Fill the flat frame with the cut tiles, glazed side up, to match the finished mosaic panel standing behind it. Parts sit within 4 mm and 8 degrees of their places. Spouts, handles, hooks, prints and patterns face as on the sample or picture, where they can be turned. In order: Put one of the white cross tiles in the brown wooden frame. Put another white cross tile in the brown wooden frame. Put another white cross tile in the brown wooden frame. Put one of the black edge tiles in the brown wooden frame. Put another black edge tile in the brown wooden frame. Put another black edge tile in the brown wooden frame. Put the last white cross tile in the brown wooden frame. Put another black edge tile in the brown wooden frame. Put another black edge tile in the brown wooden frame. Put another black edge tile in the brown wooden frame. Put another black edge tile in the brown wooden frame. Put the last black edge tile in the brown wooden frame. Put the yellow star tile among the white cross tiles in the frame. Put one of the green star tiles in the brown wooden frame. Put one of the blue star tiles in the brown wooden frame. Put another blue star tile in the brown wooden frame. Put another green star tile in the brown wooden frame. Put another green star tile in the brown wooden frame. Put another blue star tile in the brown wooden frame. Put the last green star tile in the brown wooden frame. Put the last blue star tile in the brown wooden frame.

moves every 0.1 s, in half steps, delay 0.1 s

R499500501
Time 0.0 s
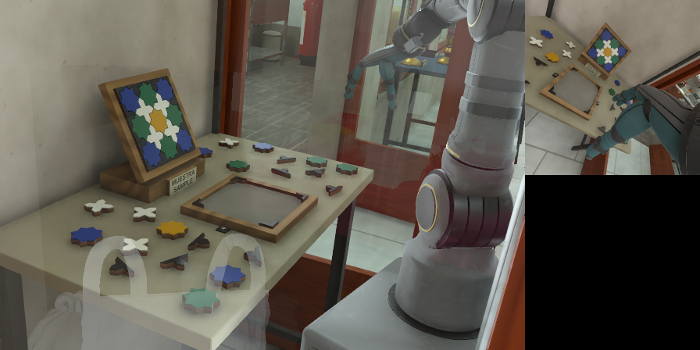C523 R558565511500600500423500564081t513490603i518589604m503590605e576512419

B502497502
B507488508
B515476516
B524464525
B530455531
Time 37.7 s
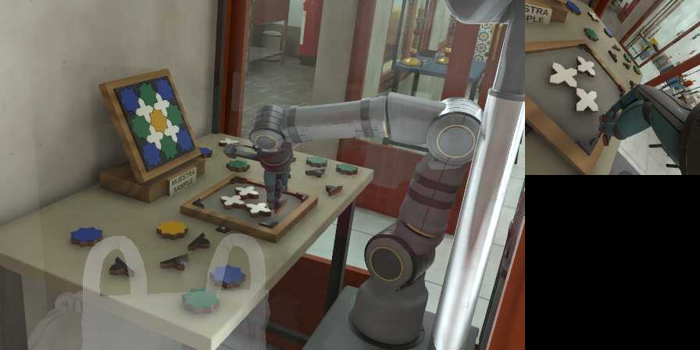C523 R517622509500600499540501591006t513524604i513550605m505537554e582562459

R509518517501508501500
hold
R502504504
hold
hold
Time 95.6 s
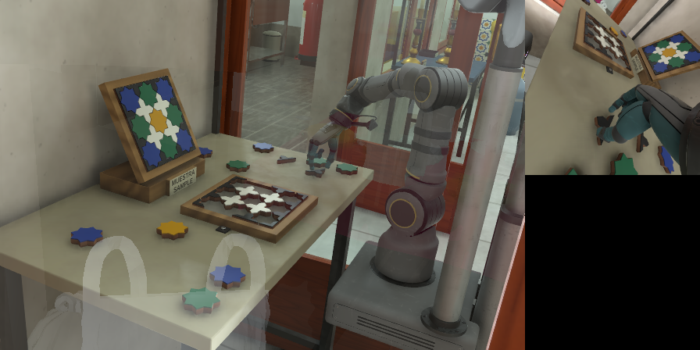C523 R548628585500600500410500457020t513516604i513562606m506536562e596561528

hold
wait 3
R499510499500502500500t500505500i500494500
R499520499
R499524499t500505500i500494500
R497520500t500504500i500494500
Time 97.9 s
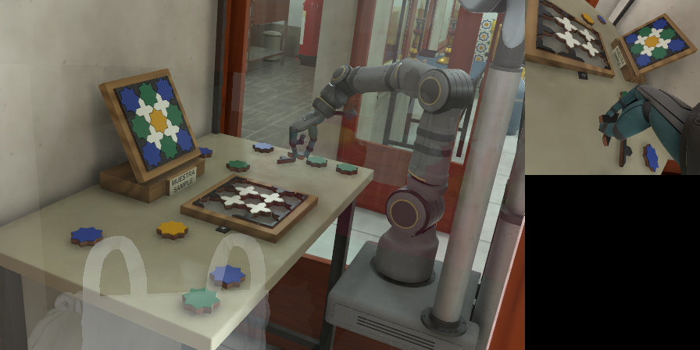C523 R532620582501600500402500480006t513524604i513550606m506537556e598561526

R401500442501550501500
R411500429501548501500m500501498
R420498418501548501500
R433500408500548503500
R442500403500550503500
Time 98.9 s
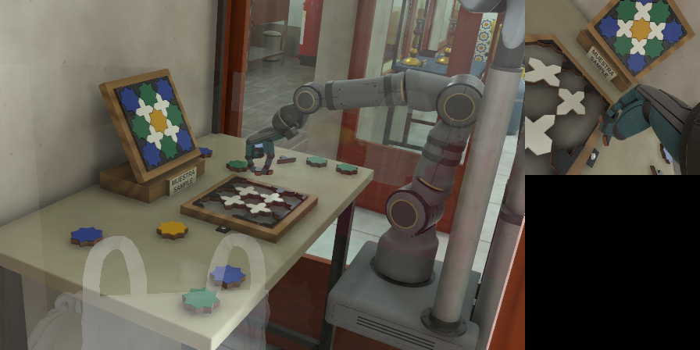C523 R507622551500600500409500541007t513524604i514550605m506538553e603562514

R497516486
hold
R500504500
hold
hold
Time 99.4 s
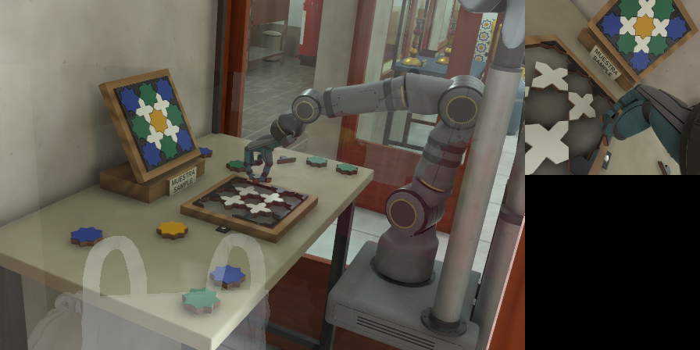C523 R506625548499600500411499545007t513524604i514550605m506538553e603562512

hold
R497504503500504497500
R497508503500508497500t502511497
R497516503500510497500
R499520501
R499522501
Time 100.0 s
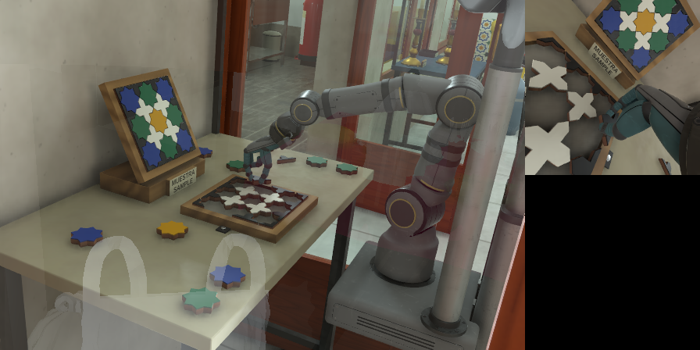C523 R506626549501600500412500548007t513524604i514550605m506538553e602562512

R499520501
R500514503
R500508503
hold
R499502501
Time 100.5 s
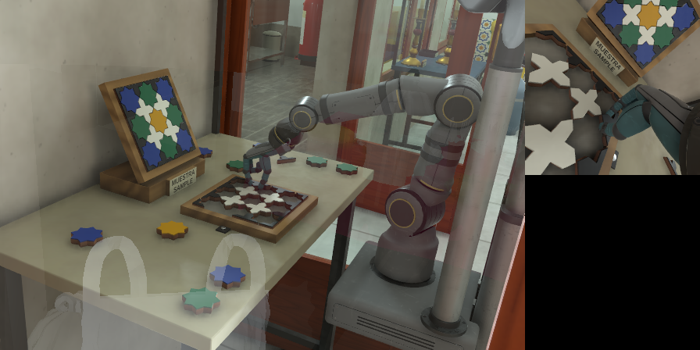C523 R506629549501600500413501549007t513524604i514550605m506538553e601562512

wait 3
Rt501508498i501493498
Rt500503499i500498499
Rt500499500i500501500
Rt500499500i500501500
Rt500498500i500501500
Rt500497500i500502500
R499498501t500494500i500507500m500500501
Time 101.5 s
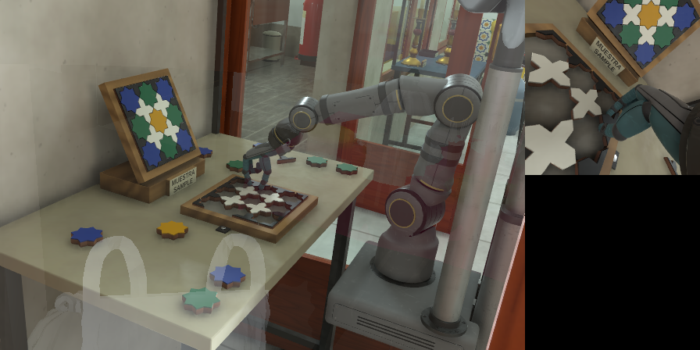C523 R506629549501600500413501549010t513522604i513552605m506538553e601562512

R499492501t500492500i500510500m500500502
R500478503501498501500t500495500m500500505
R500462508500496503500t500498500m500500505
R503454535500484503500m499500505
R506456568500470500500m499500504
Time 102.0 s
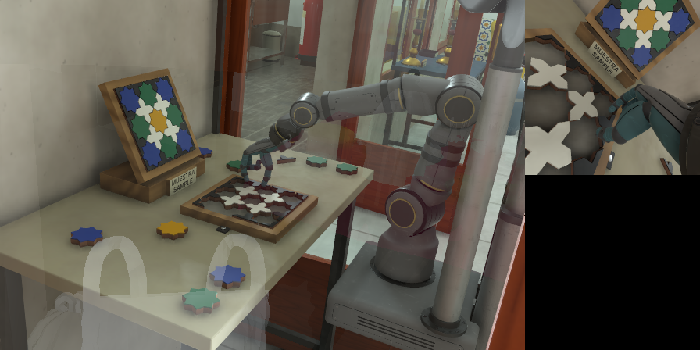C523 R506626549500600500412500548021t513516604i513562605m506538558e602562512

R508470595500458500500i499501500m500499504
R513484610500450500500m500499503
R517494614500448500500
R523498614501446501500
R527500612501446501500
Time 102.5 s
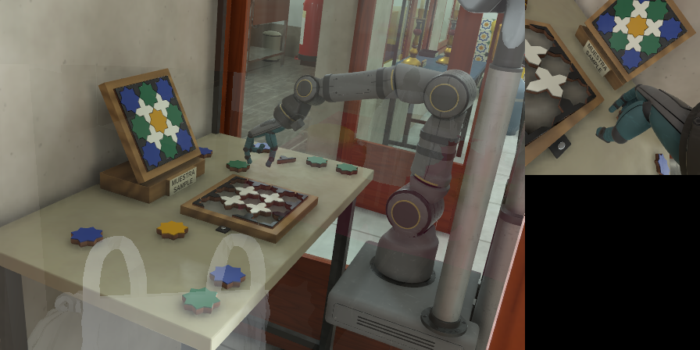C523 R508621567500600499402500522021t513516604i513563605m505536562e599561521

R531500611501446501500
R536500612501446501500
R541500609500446500500
R545500607500446500500
R551504604500446500500
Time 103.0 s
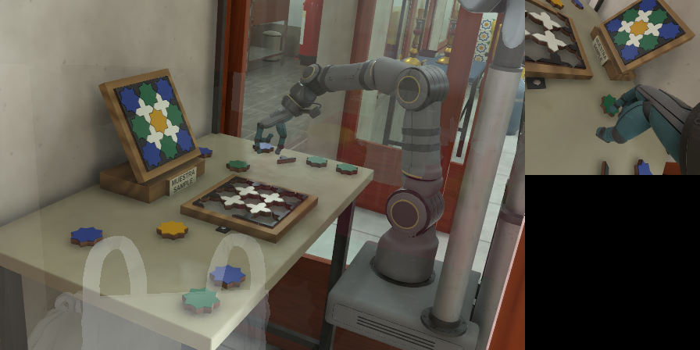C523 R514621588499600499401499486021t513516604i513563605m505536562e588561533

R554512601500446500500
R553524593501450501500
R542536569500462500500
R527542544500476500500
R515536522500488500500
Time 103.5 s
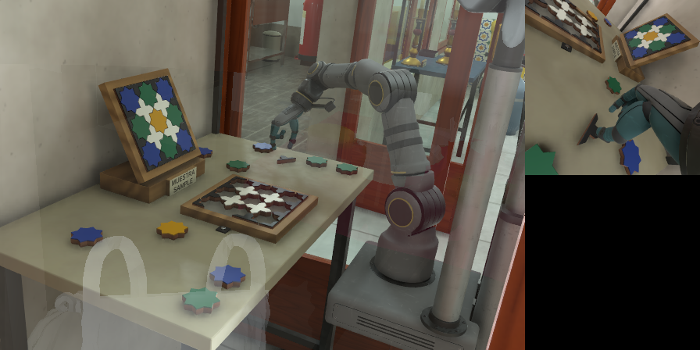C523 R524625606499600499411499455021t513516604i513563605m505536562e577568549

R506526511501494499500
hold
hold
hold
hold
R501510499t500505500i500495500
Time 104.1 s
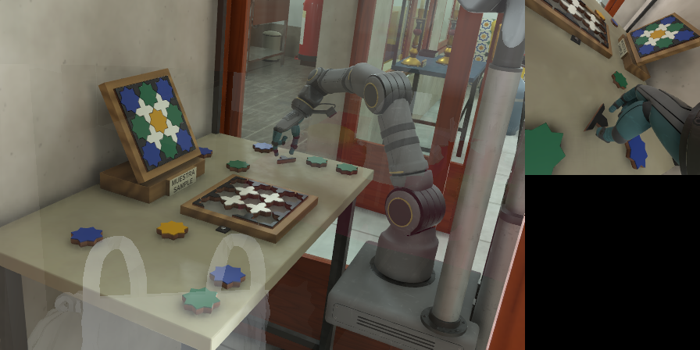C523 R525629608500600500413500451021t513516604i513563605m505536562e576570553

R501520499
R501524499i500495500
R500520500t499504500i500494500
R500510500501500501500i500494500
Rt499503500i500494500
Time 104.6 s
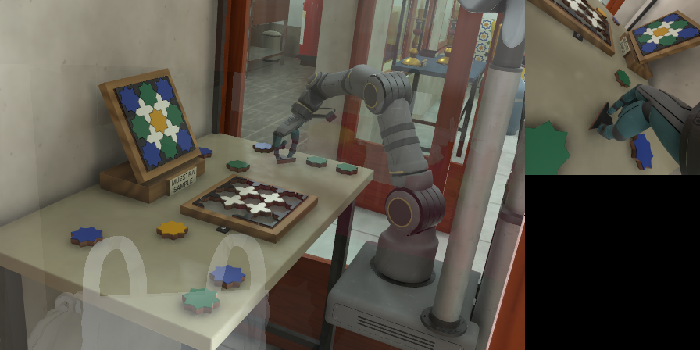C523 R525632608500600500413500451012t513521604i513556606m505536562e575570553

Rt500504500i500494500
R500500500i501494500
Rt501502500
R499498501t501503499i501495498
R499482501t501507498i501492497m500500498
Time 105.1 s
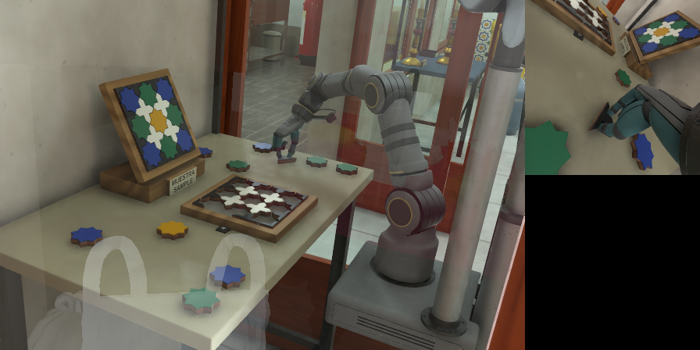C523 R525632608499600500413500451008t513523605i513551606m505536562e576570553

R497462497500502500500t501511497i502489496m500500497
R482440475500508500500i502490497
R464430451500516500500t501512497m500500497
R442442419500526500500i501490496m500500497
R428460398500534500500
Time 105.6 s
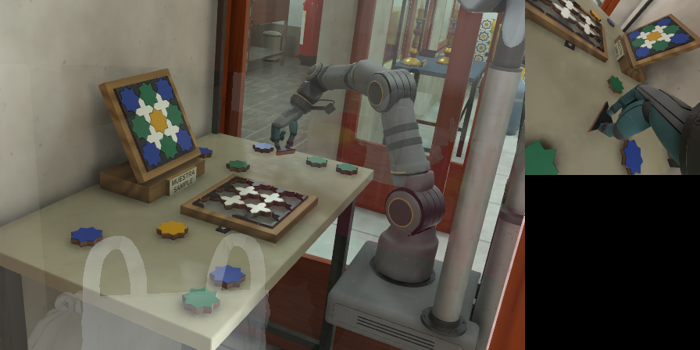C523 R522624604500600500411500455006t513524604i514550606m505537559e577568549

R422480381500538500500
R423490374500540500500m500500497
R427496370499540501500
R431498368499540501500
R434500365499540501500m500500498
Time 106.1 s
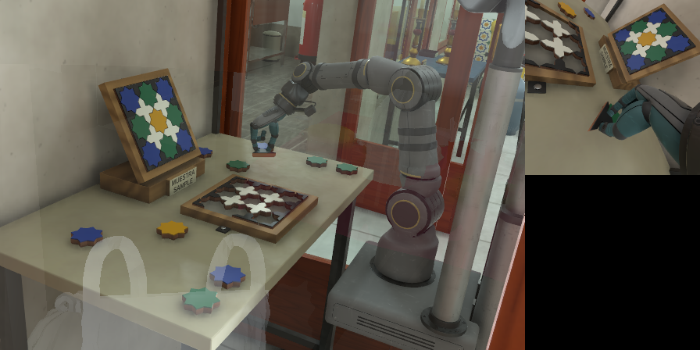C523 R508620581500600501402500480006t513524604i513550605m505537555e585562534

R438500364500542500500
R442498362500542500500
R449498361499542501500m500501499
R453498359499540501500
R457498357499540501500
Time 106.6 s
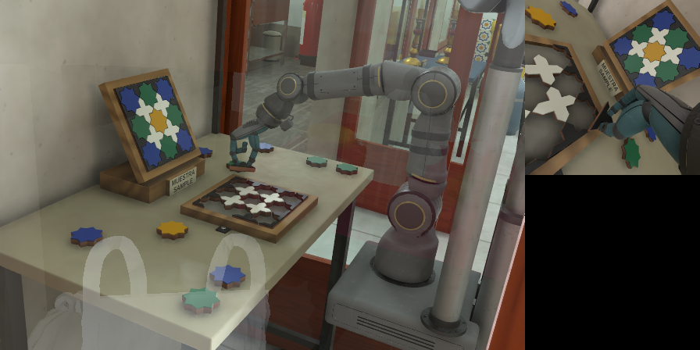C523 R496620554500600501400500507007t513524604i513550605m505537553e593561525

R462498356499540501500
R467500356499542501500
R473506358499540501500
R479510366499538501500
R484518396499530501500
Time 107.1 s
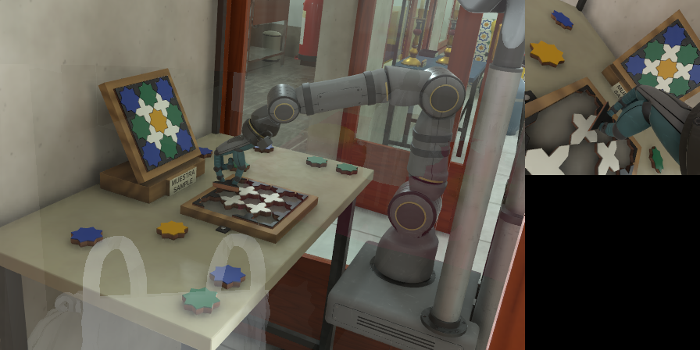C523 R490621526500600501406500533007t513524604i513550605m505538553e593561522

R490522431499522501500
R494522465
R496516483499506501500
hold
hold
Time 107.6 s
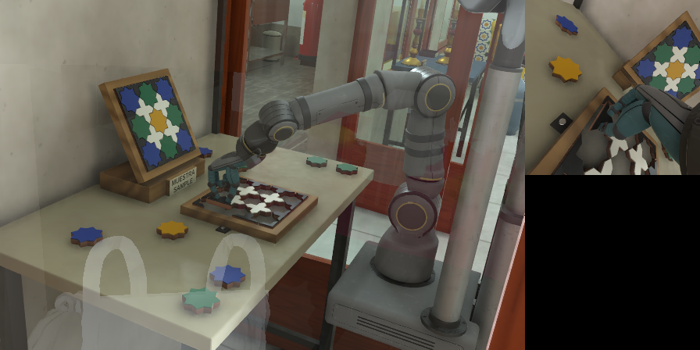C523 R488624513500600500410500544007t513524604i513550605m505538553e588561522

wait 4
R500500503
hold
hold
R500502503500502500500
R500506503
R500514503
R500520503
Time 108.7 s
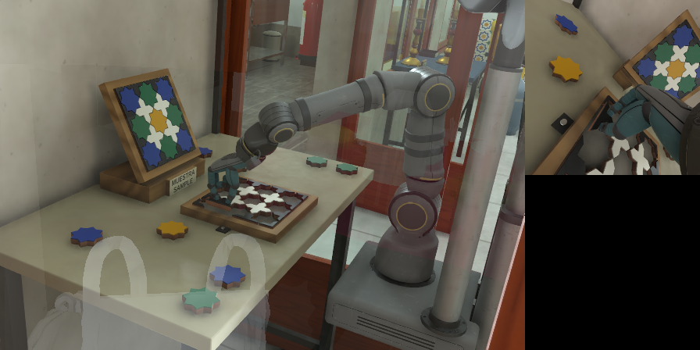C523 R488625514499600500411499545007t513524604i513550605m505538553e588561522

R499522501
R499518501
R499512501
R501508501
hold
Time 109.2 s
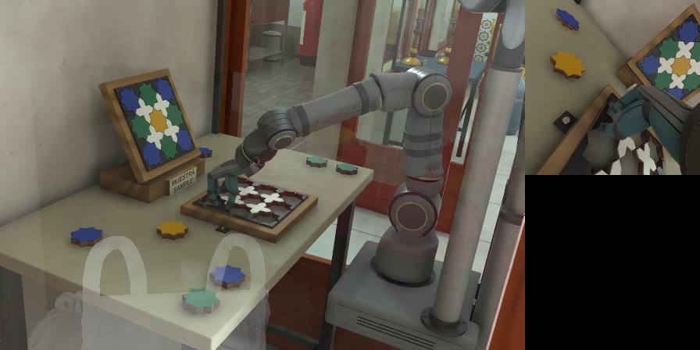C523 R488629514500600500411499545007t513524604i513550605m505538553e587561523

hold
hold
Rt500509498i501492498
R499500501t500503499i500497499
Rt500499500i500501500
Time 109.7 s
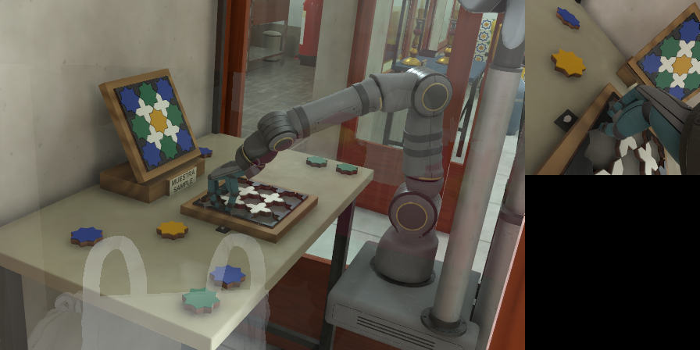C523 R488629514500600500411499545007t513524604i513550605m505538553e587561523

Rt500498500
Rt501498500i500502500
Rt501498500i500502500
R500496503t501494500i500507500m500500501
R500492503t500490500i500513500m500500503
